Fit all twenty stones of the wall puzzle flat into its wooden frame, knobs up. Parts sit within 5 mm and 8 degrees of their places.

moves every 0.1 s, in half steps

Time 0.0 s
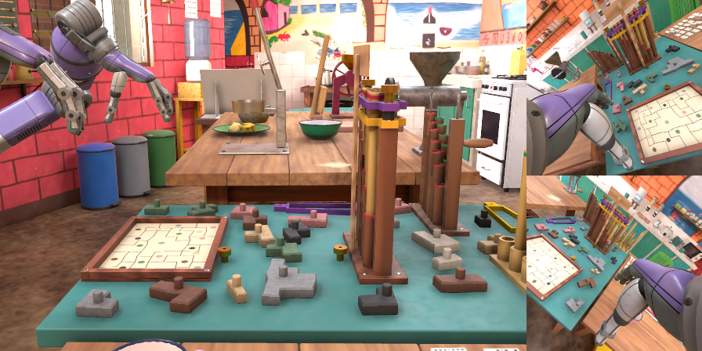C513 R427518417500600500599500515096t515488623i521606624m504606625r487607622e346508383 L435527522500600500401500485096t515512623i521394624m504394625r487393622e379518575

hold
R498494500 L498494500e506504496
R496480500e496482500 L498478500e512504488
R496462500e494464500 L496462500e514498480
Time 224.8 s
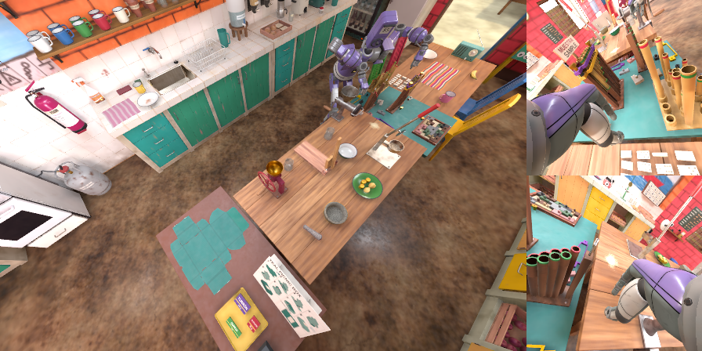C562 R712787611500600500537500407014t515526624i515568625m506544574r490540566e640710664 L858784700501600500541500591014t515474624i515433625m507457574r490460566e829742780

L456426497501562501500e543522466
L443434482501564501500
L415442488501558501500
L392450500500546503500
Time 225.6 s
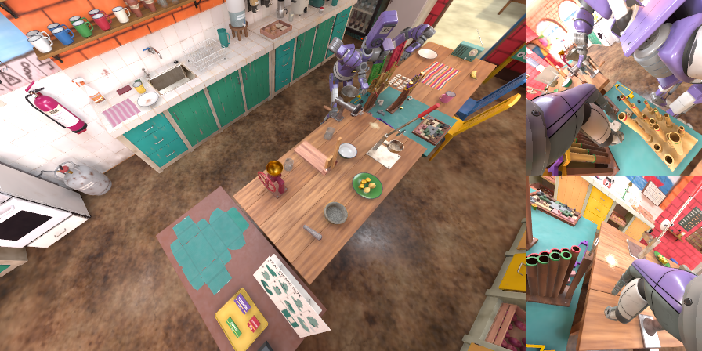C562 R712787611500600500537500407014t515526624i515568625m506544574r490540566e640710664 L819760691502600500591498541014t515474624i515433625m507457574r490460566e843743766

L442478428499524504500
L469488451499514504500
L482492464499510501500
L482494466499510501500
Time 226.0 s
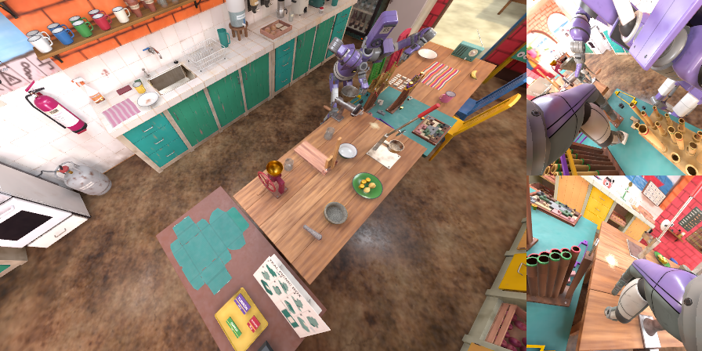C562 R712787611500600500537500407014t515526624i515568625m506544574r490540566e640710664 L813757681501600500595499532014t515474624i515433625m507457574r490460566e854746746

L482496464500510500500
L485496464500508503500
L484496462500508503500
L469512443500514500500
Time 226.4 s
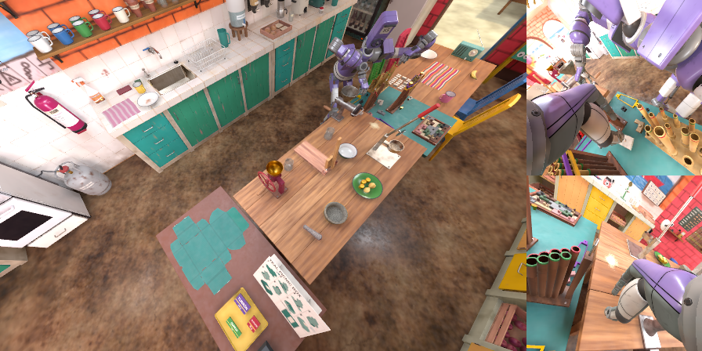C562 R713787610500600500537500407014t515526624i515568625m506544574r490540566e640710664 L809757674500600500597500525014t515474624i515433625m507457574r490460566e859761719

L450532413500520500500
L443564407500520500500e478532410
L444590416500514500500e485530455
L455610435
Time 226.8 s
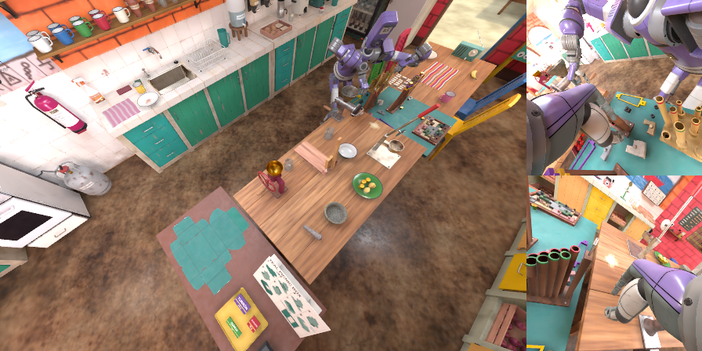C562 R712787610500600500537500407014t515526624i515568625m506544574r490540566e640710664 L798771654501600501599499512014t515474624i515433625m507457574r490460566e855769698

L460620443
L473624450497494500500
L485628452497484500500
L496624466499466501500
